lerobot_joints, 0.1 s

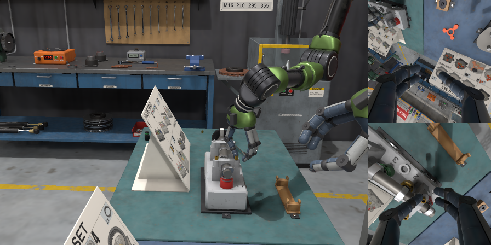R joints -48 23 72 -35 -94 -93, 471 140 163, -7 7 -100, -75 66 10, 22, tips 0 -22 146, 12 17 146, -12 17 147. L joints 62 11 116 15 -95 -125, 409 572 358, 62 -33 -72, -1 91 -42, 36, tips 0 27 145, 12 -26 146, -12 -26 146. Torso joints 768. Base. Camera 601 1117 585, 4 -95 -32, -100 -5 1
{"right_j1.pos": -48.2, "right_j2.pos": 23.0, "right_j3.pos": 72.2, "right_j4.pos": -34.7, "right_j5.pos": -93.8, "right_j6.pos": -93.1, "right_grip.pos": 17, "right_thumb_x.pos": 0.0, "right_thumb_y.pos": -22.2, "right_thumb_z.pos": 146.3, "right_index_x.pos": 11.5, "right_index_y.pos": 16.6, "right_index_z.pos": 146.2, "right_middle_x.pos": -11.5, "right_middle_y.pos": 17.0, "right_middle_z.pos": 146.9, "left_j1.pos": 62.3, "left_j2.pos": 11.5, "left_j3.pos": 116.1, "left_j4.pos": 15.2, "left_j5.pos": -95.2, "left_j6.pos": -125.1, "left_grip.pos": 28, "left_thumb_x.pos": 0.0, "left_thumb_y.pos": 26.8, "left_thumb_z.pos": 145.3, "left_index_x.pos": 11.5, "left_index_y.pos": -25.8, "left_index_z.pos": 146.5, "left_middle_x.pos": -11.5, "left_middle_y.pos": -26.2, "left_middle_z.pos": 146.1, "t1.pos": 767.6, "forward.pos": 0.0, "left.pos": 0.0, "turn_left.pos": 0.0}

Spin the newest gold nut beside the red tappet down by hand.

{"right_j1.pos": -48.6, "right_j2.pos": 22.4, "right_j3.pos": 73.1, "right_j4.pos": -35.1, "right_j5.pos": -98.1, "right_j6.pos": -88.2, "right_grip.pos": 12, "right_thumb_x.pos": 0.0, "right_thumb_y.pos": -15.1, "right_thumb_z.pos": 144.2, "right_index_x.pos": 11.5, "right_index_y.pos": 16.7, "right_index_z.pos": 146.1, "right_middle_x.pos": -11.5, "right_middle_y.pos": 17.1, "right_middle_z.pos": 146.9, "left_j1.pos": 62.3, "left_j2.pos": 11.5, "left_j3.pos": 116.0, "left_j4.pos": 15.2, "left_j5.pos": -95.2, "left_j6.pos": -125.1, "left_grip.pos": 28, "left_thumb_x.pos": 0.0, "left_thumb_y.pos": 26.4, "left_thumb_z.pos": 145.4, "left_index_x.pos": 11.5, "left_index_y.pos": -26.1, "left_index_z.pos": 146.9, "left_middle_x.pos": -11.5, "left_middle_y.pos": -26.3, "left_middle_z.pos": 146.1, "t1.pos": 767.5, "forward.pos": 0.0, "left.pos": 0.1, "turn_left.pos": 0.0}
